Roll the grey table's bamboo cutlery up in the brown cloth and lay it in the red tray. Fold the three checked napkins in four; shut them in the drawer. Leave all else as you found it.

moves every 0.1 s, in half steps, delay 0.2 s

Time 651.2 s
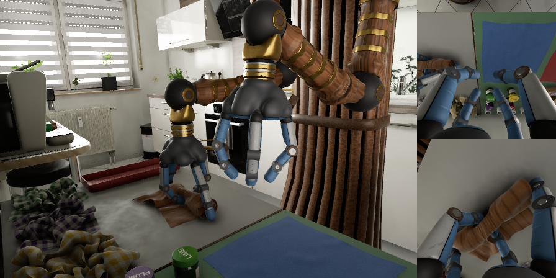C513 R479582431498600498416497446015t500479674i623500674m500514672r376500674e562501500 L518549384489599492598510485050t500535679i534500679m500465679r465500679e604517450

Rt500503499i496500502m500495498
hold
R501504504i497500501
Rt500503499
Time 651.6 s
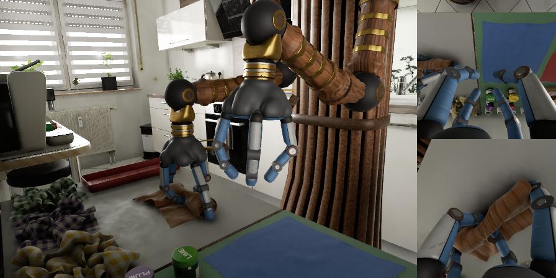C513 R479582431498600498416497446015t500480674i617500676m500514673r377500675e562501500 L518549384489599492598510485050t500535679i534500679m500465679r465500679e604517450

Rm500494497
Rt500504499
hold
hold
hold
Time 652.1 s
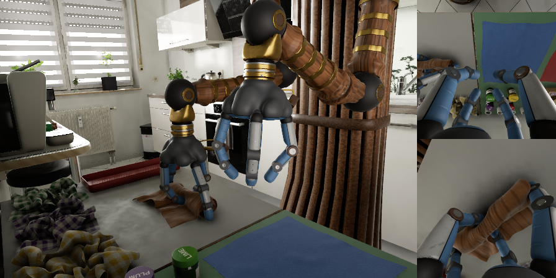C513 R479582431498600498416497446015t500480674i615500677m500514673r377500675e562501500 L518549384489599492598510485050t500535679i534500679m500465679r465500679e604517450

hold
Rm500493497
hold
Rt500504499
